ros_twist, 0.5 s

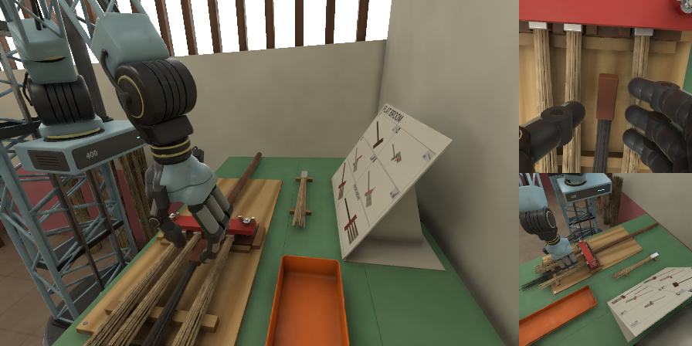R 589 -224 79, -2 9 -100, 100 9 -1, 40, tips 0 -33 176, 30 31 178, 0 31 178, -30 31 178. Base. Camera 842 -561 377, -29 87 -39, 95 29 -6

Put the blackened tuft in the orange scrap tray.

twist: {linear: {x: 0.000, y: 0.003, z: -0.013}, angular: {x: 0.00, y: 0.00, z: -0.01}}
gripper: {position: 0.036}
thumb: {thumb_x: 0.000, thumb_y: 0.007, thumb_z: 0.001}
index: {index_x: 0.000, index_y: -0.007, index_z: 0.000}
middle: {middle_x: 0.000, middle_y: -0.006, middle_z: 0.000}
ring: {ring_x: 0.000, ring_y: -0.007, ring_z: 0.000}
cmd_vel: {linear: {x: 0.000, y: 0.000}, angular: {z: 0.000}}
